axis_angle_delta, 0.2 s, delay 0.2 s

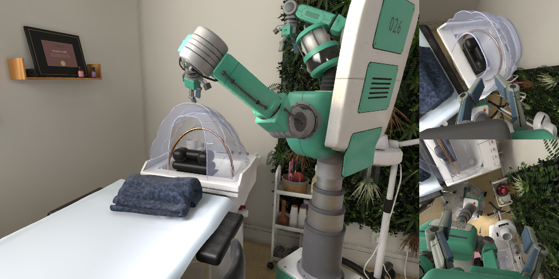R 408 -241 785, 0 0 -100, 0 -100 0, 116. L 493 309 562, 50 -44 -75, 19 -79 58, 23. Base. Camera -500 1003 637, 77 -60 -22, -61 -79 0

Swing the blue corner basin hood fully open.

right position: 0.0 0.1 0.0; rotation: -0.87 0.44 0.22 0.1
left position: 3.0 3.1 -7.6; rotation: -0.70 -0.57 0.43 14.7; gripper: 0.0
base: 0.0 0.0 0.0
